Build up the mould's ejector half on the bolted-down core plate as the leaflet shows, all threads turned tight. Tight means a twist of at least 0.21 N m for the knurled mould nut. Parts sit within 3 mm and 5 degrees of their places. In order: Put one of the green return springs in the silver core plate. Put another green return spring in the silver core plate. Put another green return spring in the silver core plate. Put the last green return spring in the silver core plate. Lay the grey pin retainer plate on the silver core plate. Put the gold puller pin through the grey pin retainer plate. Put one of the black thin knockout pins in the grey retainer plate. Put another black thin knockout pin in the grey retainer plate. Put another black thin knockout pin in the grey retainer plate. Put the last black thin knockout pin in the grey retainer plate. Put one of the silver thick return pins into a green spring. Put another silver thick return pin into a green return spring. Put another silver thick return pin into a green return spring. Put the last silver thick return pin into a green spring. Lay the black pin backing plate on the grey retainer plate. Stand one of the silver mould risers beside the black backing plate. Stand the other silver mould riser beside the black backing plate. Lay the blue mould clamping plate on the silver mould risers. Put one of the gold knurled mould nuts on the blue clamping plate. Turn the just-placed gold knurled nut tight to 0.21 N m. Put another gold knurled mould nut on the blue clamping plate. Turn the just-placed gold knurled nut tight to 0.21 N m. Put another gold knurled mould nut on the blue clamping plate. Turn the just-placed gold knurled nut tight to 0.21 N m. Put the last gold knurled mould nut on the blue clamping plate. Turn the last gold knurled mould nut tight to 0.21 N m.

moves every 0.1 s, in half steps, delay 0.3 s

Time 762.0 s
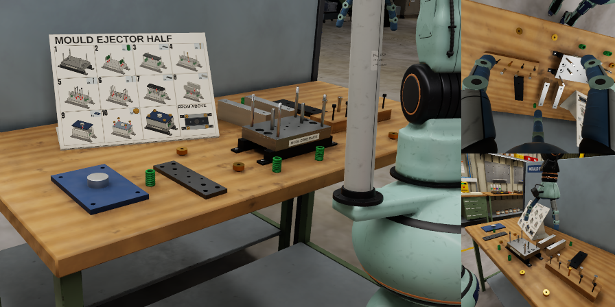C520 R593534609500600499407500464142t500418647i571541647m429541647e602460525

hold
R498492501
R499476503e500478500
R499464503e502458499
R498466505e502454499
R499486503e500470500
R502500495
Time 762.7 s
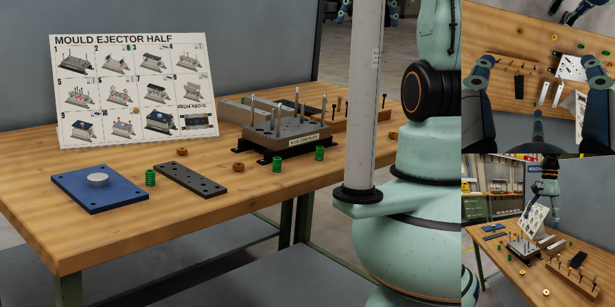C520 R593530609500600500407500464142t500418647i571541647m429541647e602459525

hold
R502500495
hold
hold
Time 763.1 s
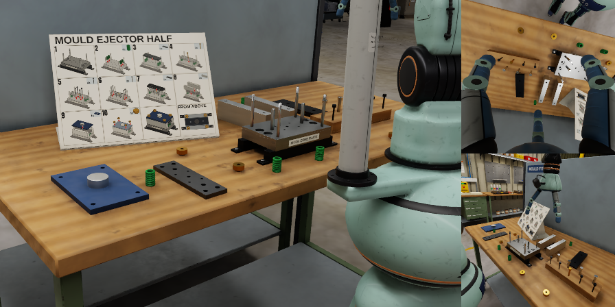C520 R593527610500600499407500464142t500418647i571541647m429541647e602452525

B501499501
B502495506
B504489514
B506482522
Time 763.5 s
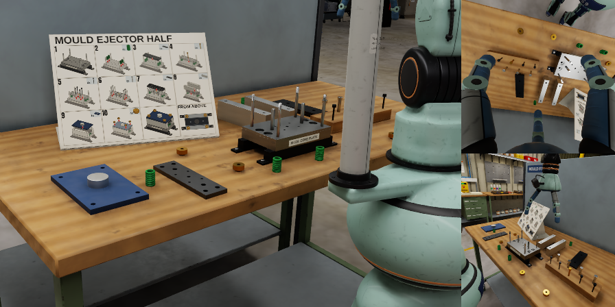C520 R593527610500600499407500464142t500418647i571541647m429541647e602452525

B509476529
B511472534
B512470538
B512468541
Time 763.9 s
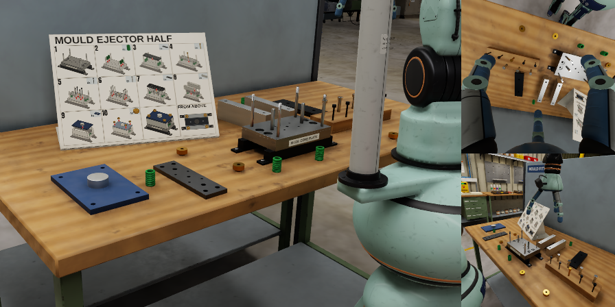C520 R592527612500600499409500460142t500418647i571541647m429541647e605452528

B512467542
B513467541
B512469538
R498500501 B510473534
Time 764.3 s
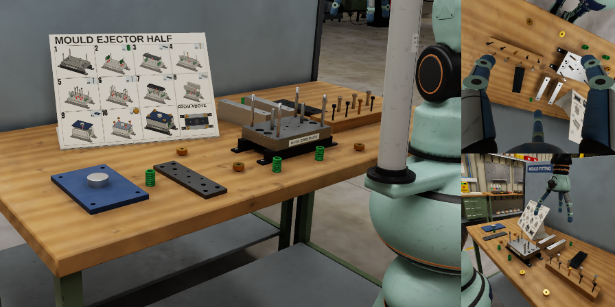C520 R591527620500600499414500449142t500418647i571541647m429541647e614452537

B509477528
B507482522
B504489515
B502495507
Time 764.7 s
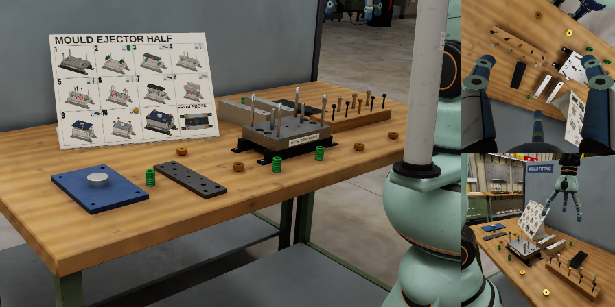C520 R590527628500600499420500440142t500418647i571541647m429541647e622452548

hold
hold
hold
hold
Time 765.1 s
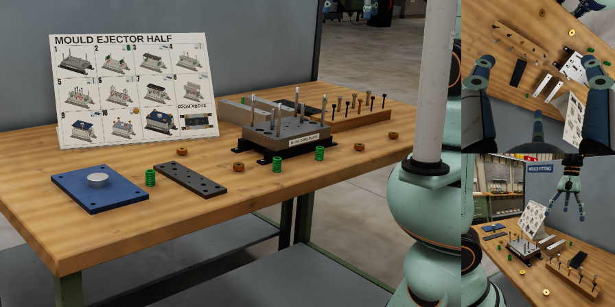C520 R589527630500600499423500437142t500418647i571541647m429541647e624452553

hold
hold
R495482487500496500500t500503500i497498500m503498500
R489468472500494500500t500512500i490494500m510494500
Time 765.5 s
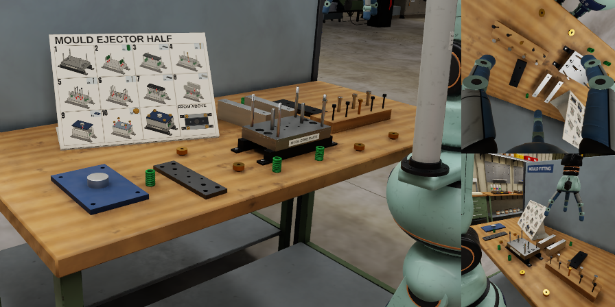C520 R589527630500600499423500437142t500418647i571541647m429541647e624452553

R483472457500492500500i490494500m510494500
R477482447500490500500t500510499i491495499m509495499
R474490441500490500500t500507499i491495499m509495499
R473496437498490501500t500506500i490495500m510495500
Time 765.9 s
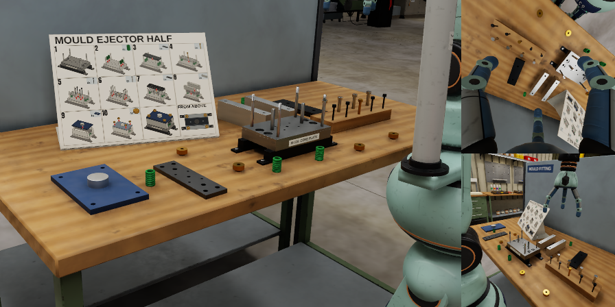C520 R587523626500600500425500434132t500426647i564537647m436537647e625452550

R469504425498488501500t500505500i489494500m511494500
R461510412498486501500t500506500i489494500m511494500
R457520405498484501500t500507500i490494500m510494500
R456532403498482501500t500508500i490494500m510494500
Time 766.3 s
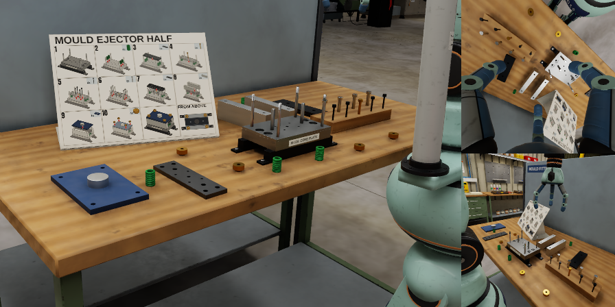C520 R582521615500600500429500429111t500435646i554531646m446531646e630451543

R458546406498482501500t500509500i490494500m510494500
R462556413498484501500t500509500i490494500m510494500
R465568421498484501500t500509500i490494500m510494500
R469580428499484503500t500511500i490494500m510494500
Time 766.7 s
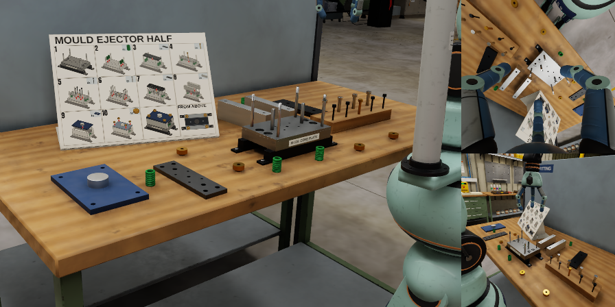C520 R573527592501600500440501420084t500444646i541524647m459524647e637451537

R472592438499482503500t500512500i490494500m510494500
R479596450498482501500t500512500i491495500m509495500
R482604460498484501500t500512500i496497500m504497500
R484608468498484501500t500512500i497498500m503498500
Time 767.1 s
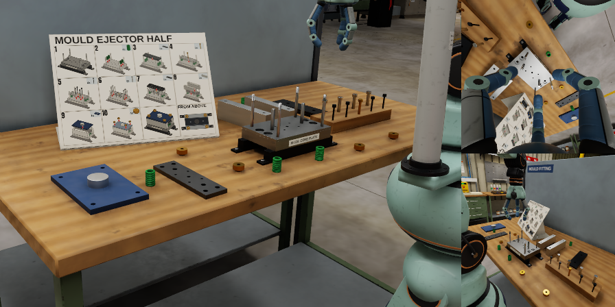C520 R566543575501600501450501413058t500456646i529517647m471517647e640452540

R489608476499484503500t500503499i495497498m505497498
R492612482499484503500t500511496i482490492m518490492
R495612487498482501500t500503499i496498499m504498499
R496606493498484501500t500512497i489494495m511494495
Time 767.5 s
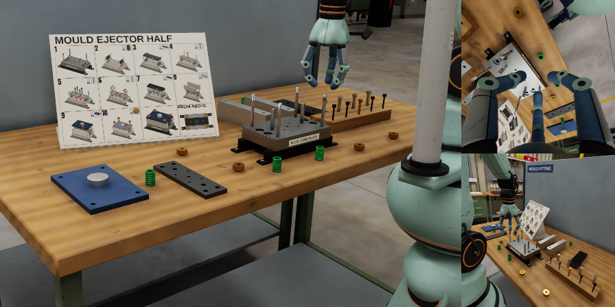C520 R562565567501600500462501408038t500471647i523513647m477513647e630451545

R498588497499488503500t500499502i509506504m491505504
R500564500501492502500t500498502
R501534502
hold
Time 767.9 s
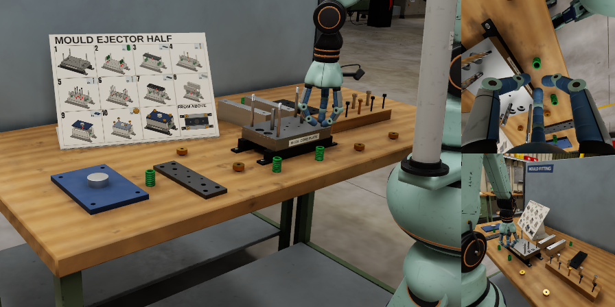C520 R561589564501600500473500404016t500479644i512507642m488507642e611454551

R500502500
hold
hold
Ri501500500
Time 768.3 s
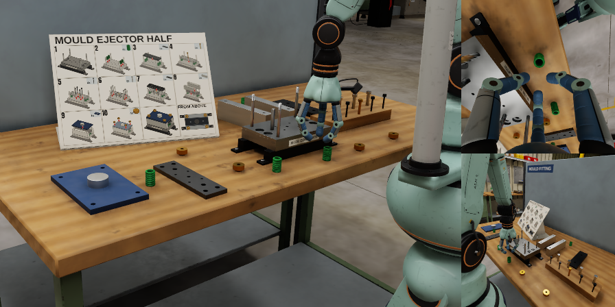C520 R561595564500600500475500403032t500475646i521513646m479512646e603457554

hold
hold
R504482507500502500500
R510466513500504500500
